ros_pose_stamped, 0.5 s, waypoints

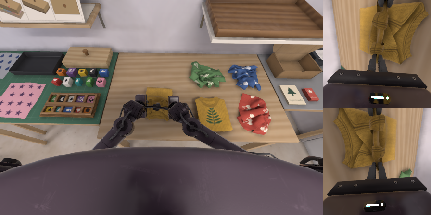R 461 -46 870, 61 10 -79, 79 0 61, 7. L 469 89 870, 61 -11 -79, -79 1 -61, 7. Base. Head 0 62. Camera 118 0 1483, 47 0 -88, 0 -100 0
right_pose: {position: {x: 0.4610, y: -0.0464, z: 0.8697}, orientation: {x: 0.658, y: 0.679, z: 0.261, w: 0.194}}
right_gripper: {position: 0.0066}
left_pose: {position: {x: 0.4691, y: 0.0894, z: 0.8704}, orientation: {x: -0.654, y: 0.683, z: -0.264, w: 0.192}}
left_gripper: {position: 0.0068}
base: {forward: 0.0000, left: 0.0000, turn_left: 0.000}
head: {pan: 0.002, tilt: 1.082}

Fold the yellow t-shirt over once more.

right_pose: {position: {x: 0.4507, y: -0.0453, z: 0.8515}, orientation: {x: 0.653, y: 0.675, z: 0.274, w: 0.207}}
right_gripper: {position: 0.0072}
left_pose: {position: {x: 0.4588, y: 0.0905, z: 0.8516}, orientation: {x: -0.648, y: 0.678, z: -0.278, w: 0.206}}
left_gripper: {position: 0.0066}
